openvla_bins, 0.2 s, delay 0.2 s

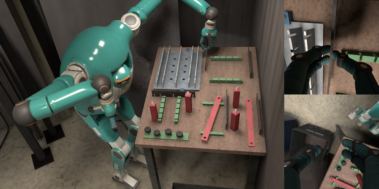R -118 127 1349, 14 71 69, -22 -66 72, 39, tips 0 -29 146, 12 27 147, -12 27 147. L 396 -286 1928, 4 70 72, 98 10 -15, 0, tips 0 7 145, 12 -8 146, -12 -8 146. Base. Camera 1267, -14 -71 -69

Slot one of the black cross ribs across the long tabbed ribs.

128 128 128 128 128 128 80 128 128 128 128 128 128 128 128 128 120 108 110 130 144 143 1 128 128 128 128 128 128 128 128 128 128 128 128
